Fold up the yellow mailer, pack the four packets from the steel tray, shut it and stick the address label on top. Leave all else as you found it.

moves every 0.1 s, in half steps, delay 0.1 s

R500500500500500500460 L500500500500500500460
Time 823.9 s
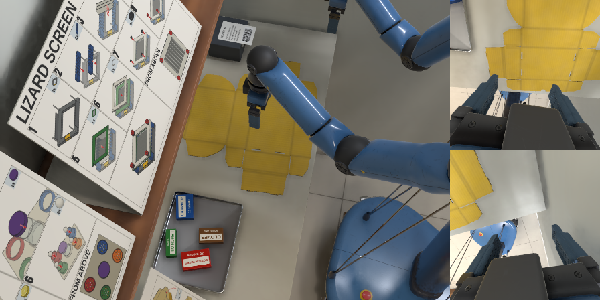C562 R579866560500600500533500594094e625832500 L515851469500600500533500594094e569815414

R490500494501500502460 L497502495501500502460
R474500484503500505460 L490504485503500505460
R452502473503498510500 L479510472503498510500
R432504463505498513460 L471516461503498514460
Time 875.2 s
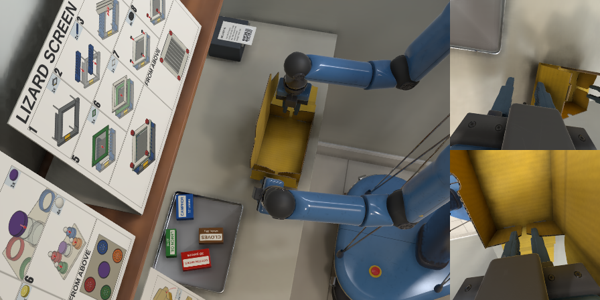C562 R541891493499600500404499527024e619850497 L517888429481581555524450583040e607853395

L516478560512486519500
R505518502 L514490557504488520500
L514504550497490520500
L511520543487490522500
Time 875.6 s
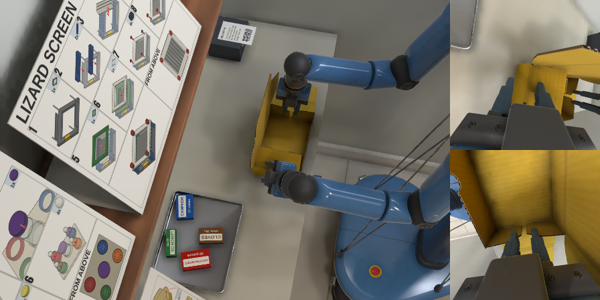C562 R541891493499600500404499527024e619850497 L521885441463575555524450583040e619855395

L505528535479492523500
L504528526474496521500
L502524516471496520500
L501522508471496520500
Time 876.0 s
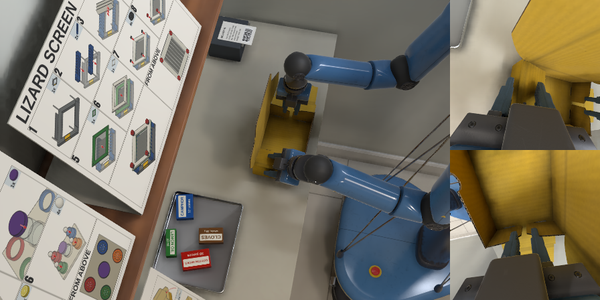C562 R541891493499600500404499527024e619850497 L522890446447575540527470592040e626855393

L501526502473496519500
L500530500473498518500
L499530503473500513500
L499528503479500506500
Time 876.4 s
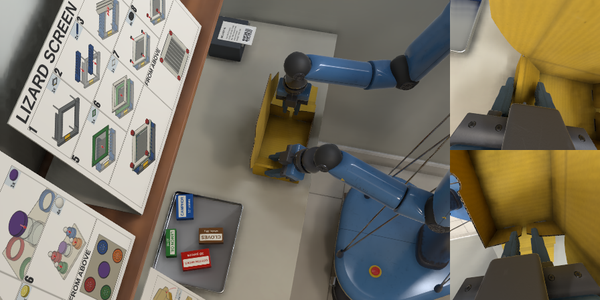C562 R541891493499600500404499527024e619850497 L523895447437574524528493596040e628855392

L498524501484500504494
L497516497490500502500
L495508493494500500487
L494504491496500500500
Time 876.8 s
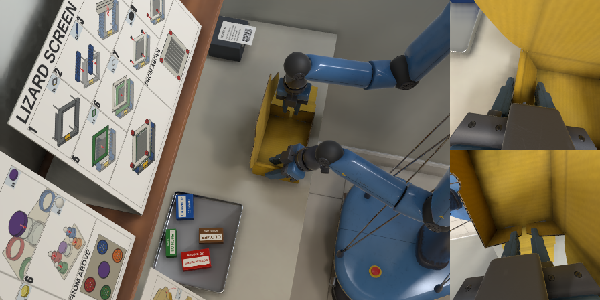C562 R541891493499600500404499527024e619850497 L522898446435574518528501596040e627855392

L494502491496500501480
L494500491494500502500
L494502490492498501490
L494502490492498501490
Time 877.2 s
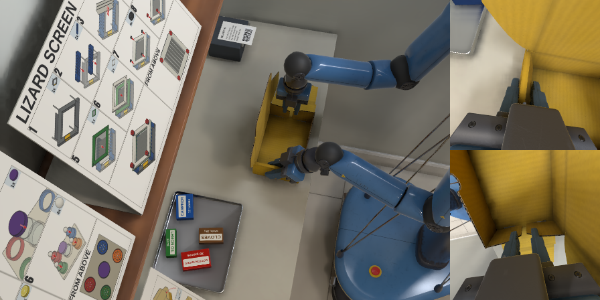C562 R541890493499600500404499527024e619850497 L522898445435574517528503596020e627855392

L494502491
L495502493
hold
L496502495496500501497
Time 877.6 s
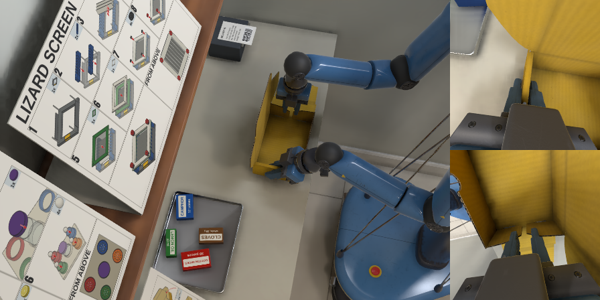C562 R541891493499600500404499527024e619850497 L522898444435574516528504596016e627855392

L496502495496500501492
hold
L497502497
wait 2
L497510497497500499505
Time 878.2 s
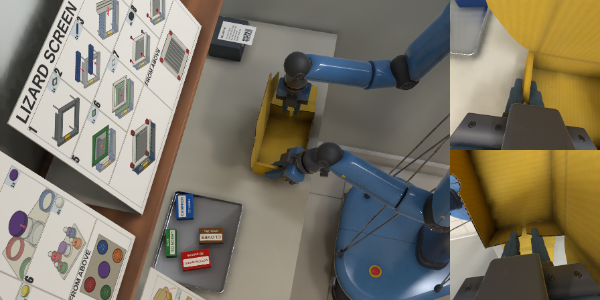C562 R541891493499600500404499527024e619850497 L522898444434574516528504596013e627855392

L497518497
L497522497
L497530497
L497538497
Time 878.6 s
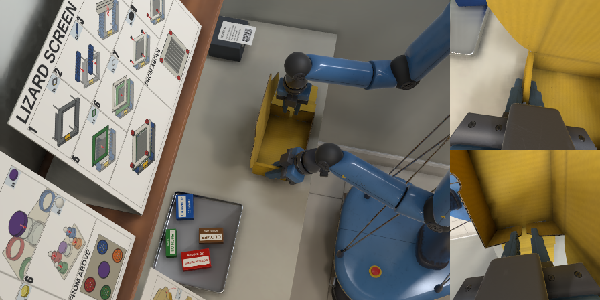C562 R541890493499600500404499527024e619849497 L522898444434574516528503596014e627855392

L497542497496500500505
L496544495
L497544497
hold
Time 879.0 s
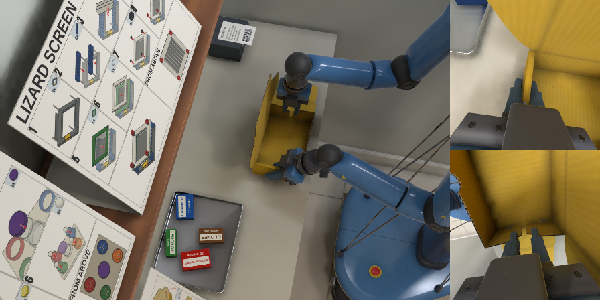C562 R541890493498600500404498527024e619849497 L521900444434574516528504596014e627855392

hold
hold
hold
R505502502500500496476 L497520503498500501520
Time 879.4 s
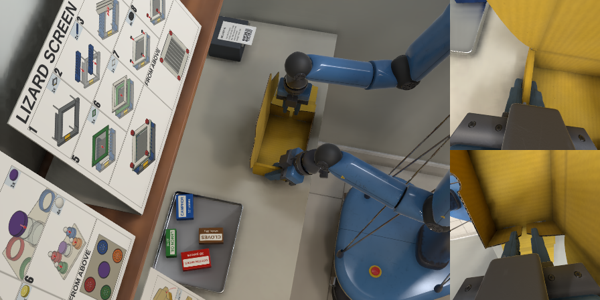C562 R541890493498600500404498527024e619849497 L522900444435574516528504596014e627855392

R505484507500504496500 L499504507500500500500
R505470517499516498500 L498496505
R508464529498530501500 L496488501500498504500
R512476534500536500500 L499476498500498500500
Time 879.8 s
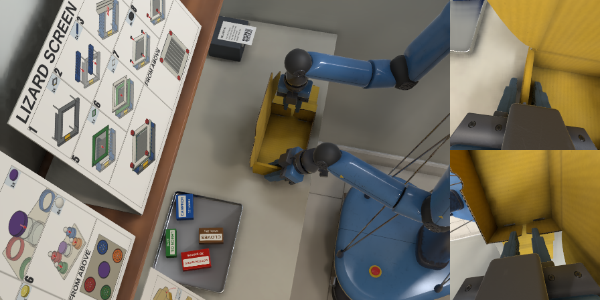C562 R542886496500600500406500535017e619850498 L522900445436575516528503596034e627855392

R512490534500536500500 L506460498500498494500
R512498534501538502500 L506444498499500487500
R510500535501538502500 L506434498500500483500
R510502535500536500500 L509444507500500483500
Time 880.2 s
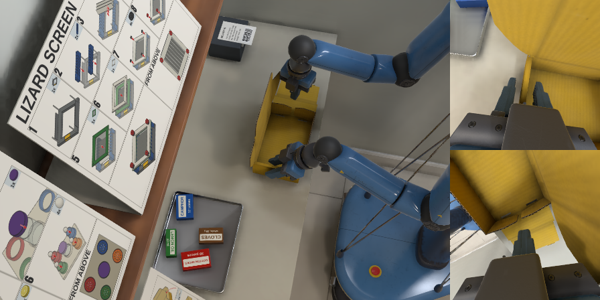C562 R545884503499600500420499561000e621850500 L523889444441579516528502596034e624855394

R511502537500536500500 L513458521498500484500
R511500537501538502500 L521476546495500483500
R512500534501538502500 L527490567495500483540
R512502534499536503500 L527506567497500486540
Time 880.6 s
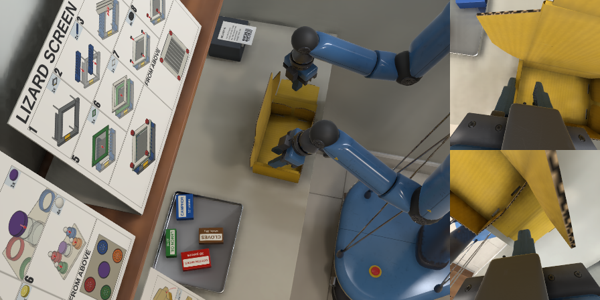C562 R547884511498600501441498581000e623851502 L526881451452587514528500596034e616854400

R509506533499536503500 L522520556498500490540
R508512531500538500500 L513538532498500494540
R509516529500538500500 L504556509499500496540
R509520527501536502500 L501566502501500497530
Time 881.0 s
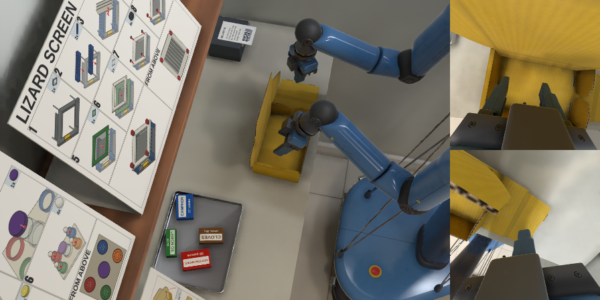C562 R549886519497600501467499594000e625852504 L530887461458590511527501596071e614854403

R508524525500536500500 L500566500501500497500
R508530525500538500500 L500554500
R508534525500538500500 L501540502
R507536523498536501500 L503532501
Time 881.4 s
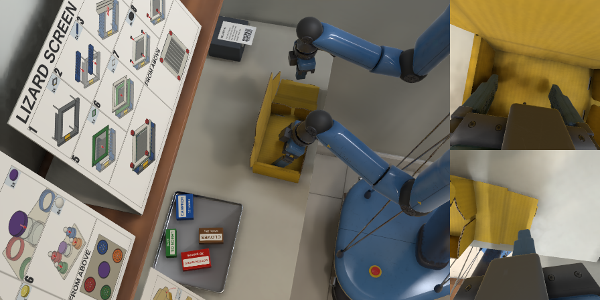C562 R551891524497600501496498600000e628852505 L530901461459591512527500596094e614854402

R506534521498536501500 L502526499
R506532521500534500500 L503524497
R501528519500530500500
R498518512500518500500
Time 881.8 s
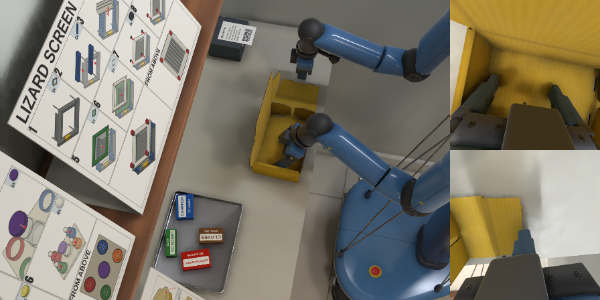C562 R553899529497600501522499597000e629852505 L530902462457590512527500596094e614854402

R497506503
hold
hold
hold
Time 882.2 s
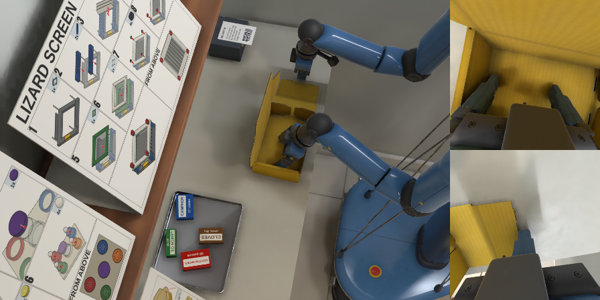C562 R553900530497600501527499596000e629852505 L530902462457590512527500596094e615854402

R496502501
R494502502
R494502502
hold
hold
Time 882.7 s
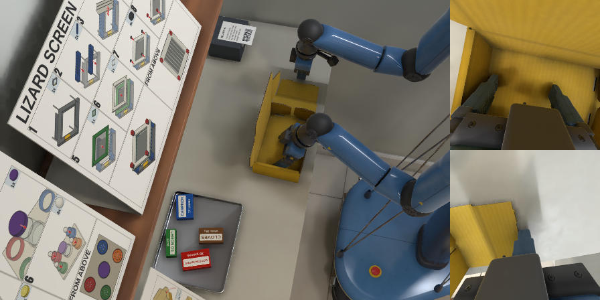C562 R552900530497600501527499596000e629852505 L530902462457590512527500596094e615854402

R497516499500502500500
R499530496
R499524496
R498510494
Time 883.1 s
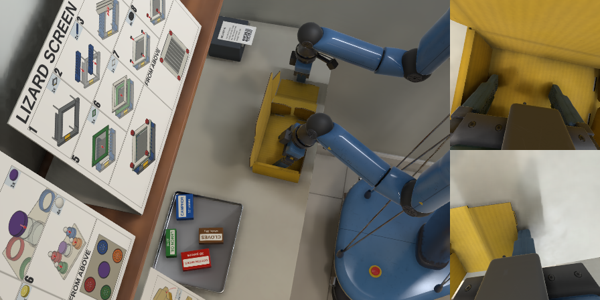C562 R552904529497600501528499596000e630853505 L530902462457590512527500596094e615854402

R495504493
R494504491
R495496493
R494486491498500501500
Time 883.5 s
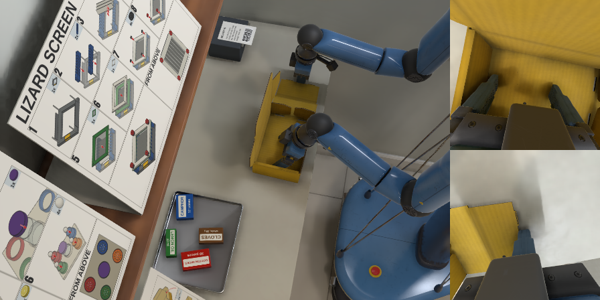C562 R552904529497600502528499596000e630853505 L530902462457590512527500596094e615854402

R494476490494500502500
R494470485491500504500
R492466480490500502500
R490468476490500502500
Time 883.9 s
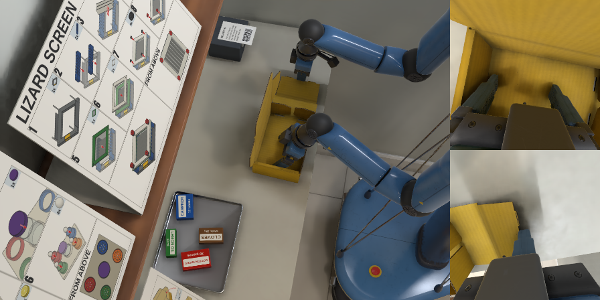C562 R552897527496600498529503596000e629852505 L530902462457590512527500596094e615854402

R489474472486500503500
R488480470484500504500
R485488469481500506500
R484498470477500507500
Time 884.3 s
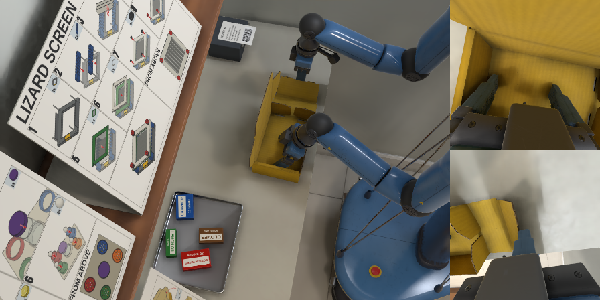C562 R550892521493599487528514595000e628852506 L530902462457590512527500596094e615854402

R480508471474500506500
R475516471474500506500
R475526482477500507500
R475534493481500506500
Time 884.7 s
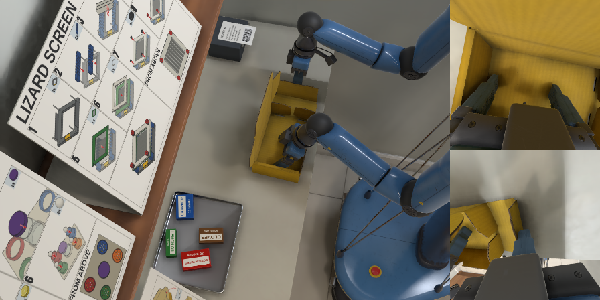C562 R546895516488595470527532591000e627852507 L530902462457590512527500596094e615854402

R476536499
R479528502497502503512
R485500500499504513500
R491470495498508522526
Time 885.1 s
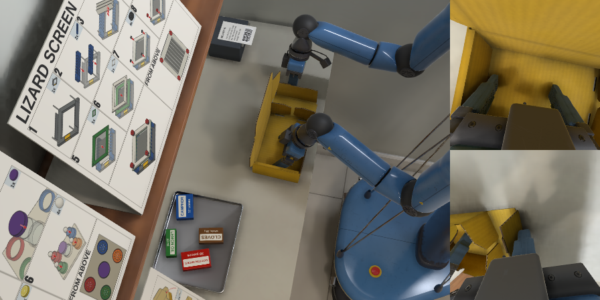C562 R543899516483592465526538589004e626851508 L530902462457590512527500596094e615854402

R491456484499512529500
R488456475499514530522
R487464467495514530500
R485472458490512528500
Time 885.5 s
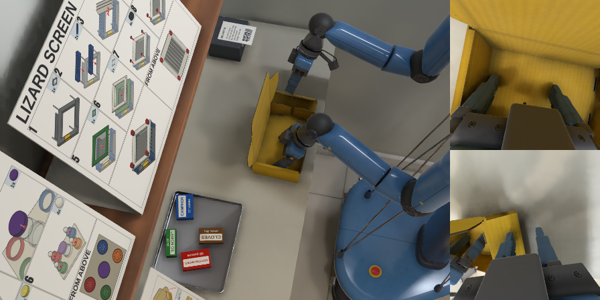C562 R541890513460585467526545585038e638854504 L530902461457590512527500596094e615854402

R483476447491510525500
R481478437495510524500
R481492437503510518500
R484508444512510514500
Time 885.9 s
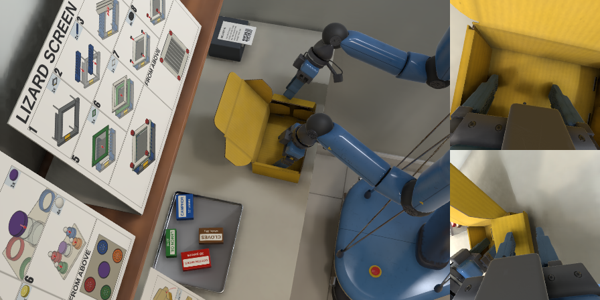C562 R538885502442576470525551582040e647855499 L530902461457590512527500596094e615854402

R484522455522510511500
R487530467529508508500
R491526478535504505500
R495522487536504503500
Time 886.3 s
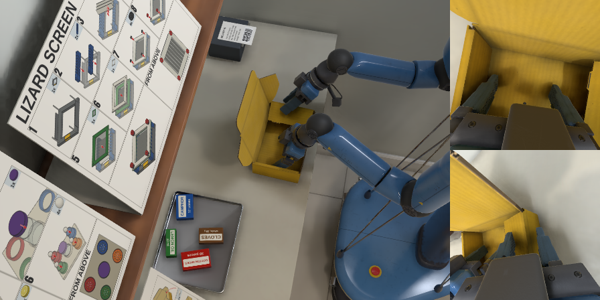C562 R536890493436576489527535590041e652855499 L530902461457590512527500596094e615854402

R496520495534504504500
R497522497533502502500
R497526497532502500500
R497528499527500498500
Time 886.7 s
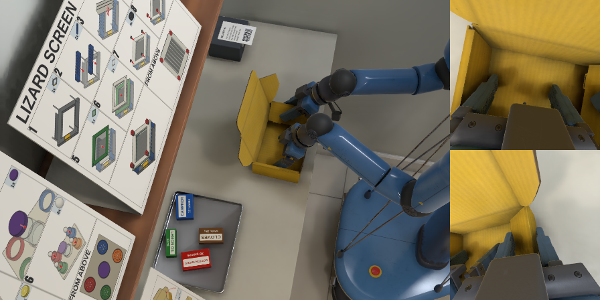C562 R536894492434574511528511595041e653855499 L530902461457590512527500596094e615854402

R497528499520500496500
R498526501515500494492
R499518503509500496493
R499508507506500498490
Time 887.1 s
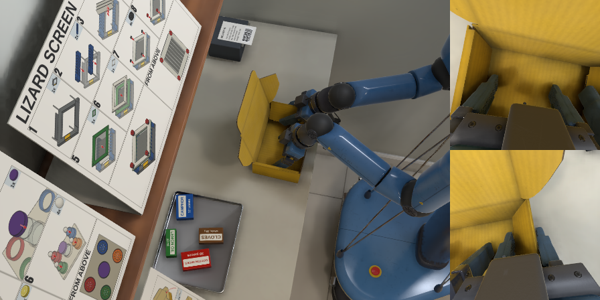C562 R536898493436574520528499596041e651855499 L530902461457590512527500596094e615854402

R499508509503500497490
R499506509504500499490
R500506511504500500490
R502504514504502500490
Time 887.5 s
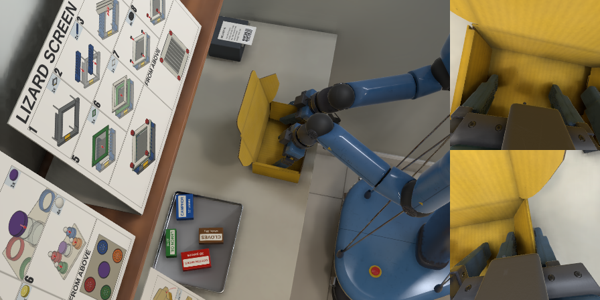C562 R536898494437575521528496596032e651855499 L530902461457590512527500596094e615854402

R500502515504502500490
R500502515504502500490
R500502511504502500490
R499502509504502500490
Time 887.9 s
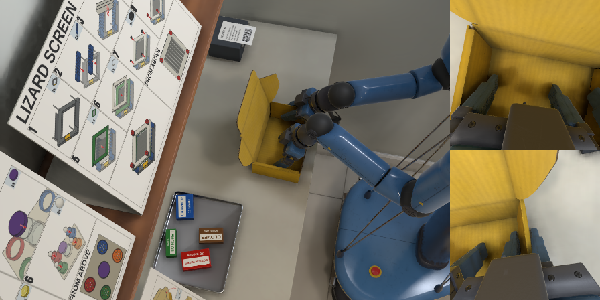C562 R537898495437575521528496596020e651855499 L530902461457590512527500596094e615854402

hold
R498502505504502500491
hold
hold
